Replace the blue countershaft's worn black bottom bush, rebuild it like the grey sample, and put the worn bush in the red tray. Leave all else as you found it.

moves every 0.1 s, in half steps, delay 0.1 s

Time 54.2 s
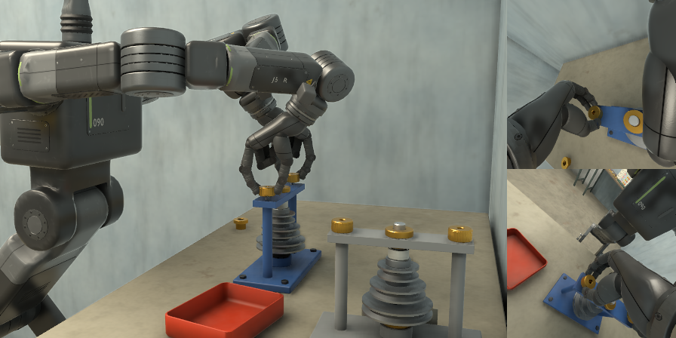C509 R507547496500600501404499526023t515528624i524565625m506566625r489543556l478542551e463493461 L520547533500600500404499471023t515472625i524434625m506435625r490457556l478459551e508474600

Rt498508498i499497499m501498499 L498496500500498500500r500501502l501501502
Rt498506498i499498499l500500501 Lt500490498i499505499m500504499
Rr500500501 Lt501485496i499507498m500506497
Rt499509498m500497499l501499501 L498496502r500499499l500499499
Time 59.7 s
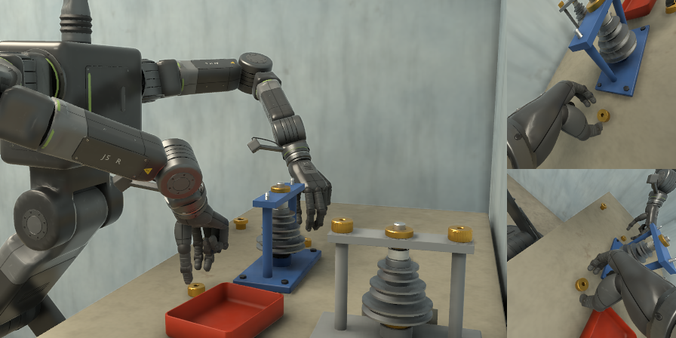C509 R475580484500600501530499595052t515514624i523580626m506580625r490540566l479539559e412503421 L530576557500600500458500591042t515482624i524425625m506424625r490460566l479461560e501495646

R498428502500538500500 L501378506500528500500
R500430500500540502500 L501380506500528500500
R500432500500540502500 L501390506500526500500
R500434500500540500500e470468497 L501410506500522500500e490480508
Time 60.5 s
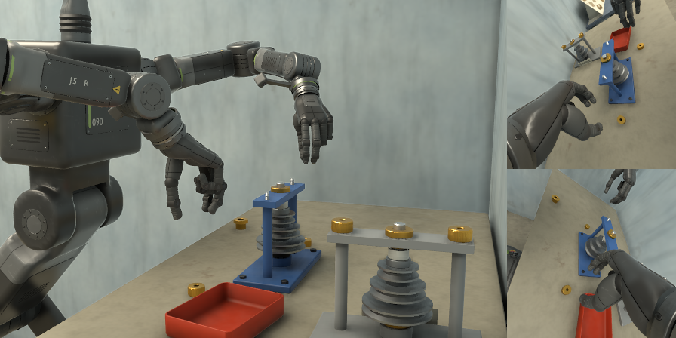C509 R475551484500600500577500564052t515514624i523580626m506581625r490540566l479539559e397490419 L530542559500600500484500599042t515482624i524425625m506424625r490460566l479461560e495485652

R510442508500540500500 L500498500
R522458519500540502500
R534470530500540500500
R548486541500540500500
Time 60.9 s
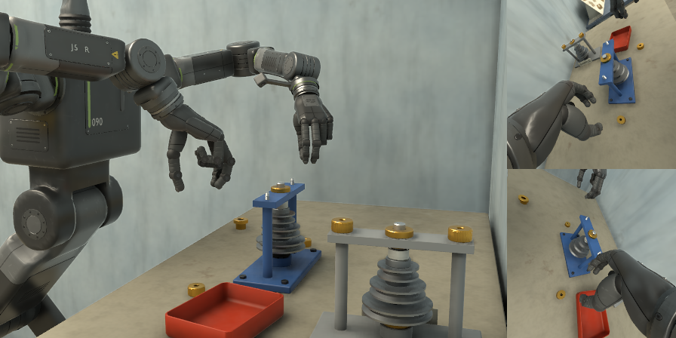C509 R478543486500600500590500543052t515514624i523580626m506581625r490540566l479539559e399486420 L530542559500600500484500599042t515482624i524425625m506424625r490460566l479461560e495485652

R557494548500540498500
R560500550500540498500e606468540
R560500552500540498500e606470548
R559500550500540498500e602476556
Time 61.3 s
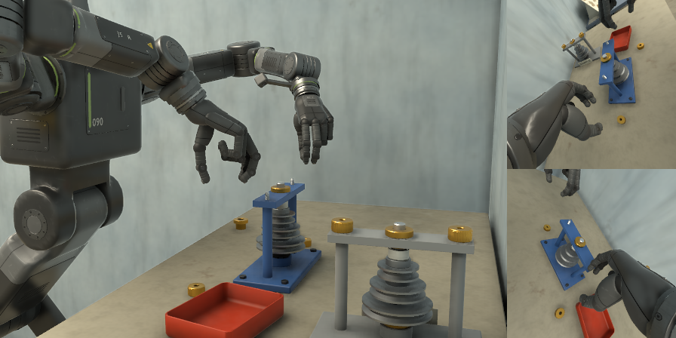C509 R489542495501600500598499517052t515514624i523580626m506581625r490540566l479539559e418479425 L530542559500600500484500599042t515482624i524425625m506424625r490460566l479461560e495485652

R559502550501540496500e599486561
R559502550501540496500e595488568
R559502550500540498500e592492576
R559500550500540498500e585492580
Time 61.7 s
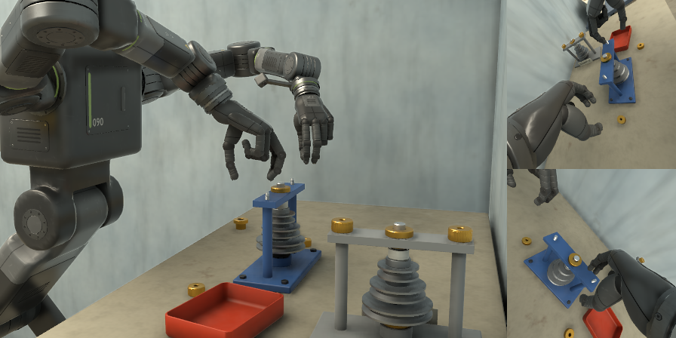C509 R502542505502600500599498490052t515514624i523580626m506581625r490540566l479539559e438475437 L530542559500600500484500599042t515482624i524425625m506424625r490460566l479461560e495485652

R555500547500538498500
R541500536500528498500
R527498525500520498500
R512498511
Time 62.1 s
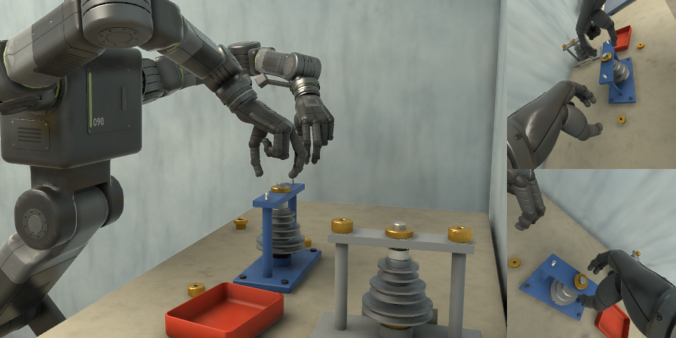C509 R513543514502600499594497466052t515514624i523580626m506581625r490540566l479539559e454475454 L531542559500600500484500599042t515482624i524425625m506424625r490460566l479461560e495485652

hold
hold
hold
hold
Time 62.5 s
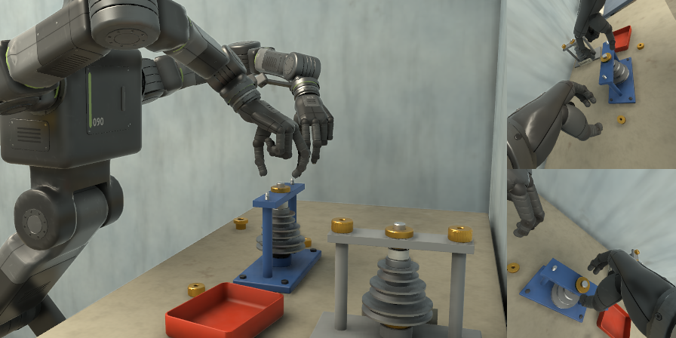C509 R513543515503600499594497465052t515514624i523580626m506581625r490540566l479539559e455475454 L530542559500600500484500599042t515482624i524425625m506424625r490460566l479461560e495485652

hold
R498498498
R499498496 L498498498
hold
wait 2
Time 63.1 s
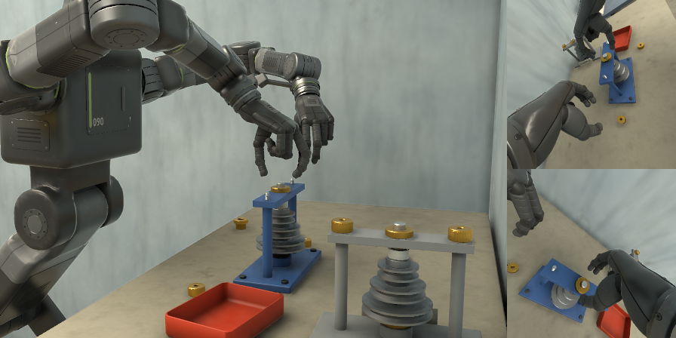C509 R514543514503600499594497465052t515514624i523580626m506581625r490540566l479539559e454475454 L531542559500600500484500599042t515482624i524425625m506424625r490460566l479461560e495485652

R496510499
R496524499
R497536497
R497538497
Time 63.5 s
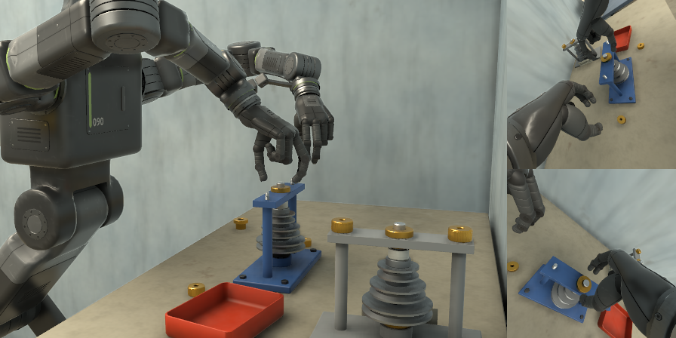C509 R513546514503600499594497465052t515514624i523580626m506581625r490540566l479539559e455476454 L531542559500600500484500599042t515482624i524425625m506424625r490460566l479461560e495485652

R496534499e509516506
R496526499e507506508
R498512500e505502507
Re500504498
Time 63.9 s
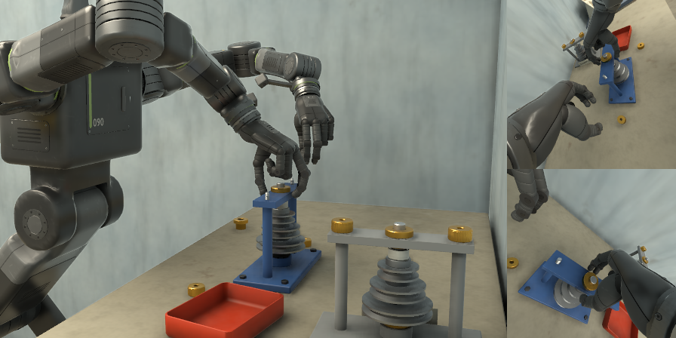C509 R513553514503600499594497465052t515514624i523580626m506581625r490540566l479539559e456480455 L531542559500600500484500599042t515482624i524425625m506424625r490460566l479461560e495485652

R498498500
Rt500507500i500495500m500494500
Rt500512500i500489500m500489500
Rt500511500i500488500m500488500
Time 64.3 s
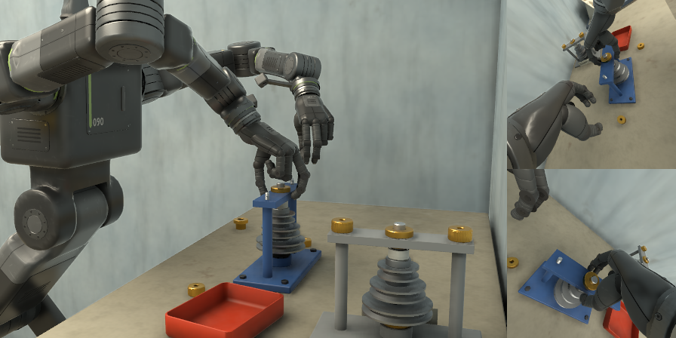C509 R513553514503600499594497465042t515519624i524576626m506576626r490540566l479539559e457480455 L531542559500600500484500599042t515482624i524425625m506424625r490460566l479461560e495485652

Rt501510498i500496499m500496498r500500499
Rt503529492i499488497m500489495r500500497l500500498
Rt505545481i498480493m499480491
Rt505546479i497477493m499478491r500500497l501500497
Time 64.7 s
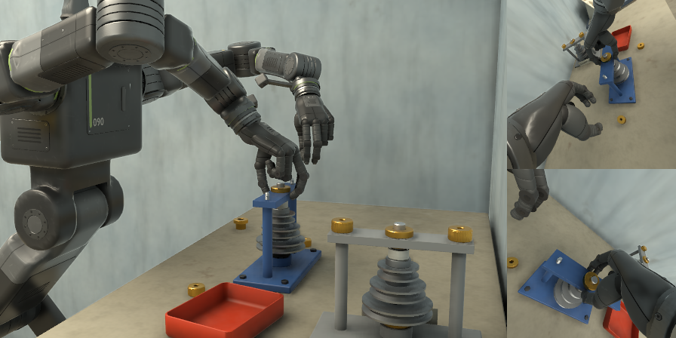C509 R513553514503600499594497465038t515521624i524575626m506575625r490540564l479539558e457480455 L531542559500600500484500599042t515482624i524425625m506424625r490460566l479461560e495485652

Rt506547478i497473492m499475490r500500497
Rl501501498
Rr500500497l500500498
Rl500500498
Rr500501497l500500498
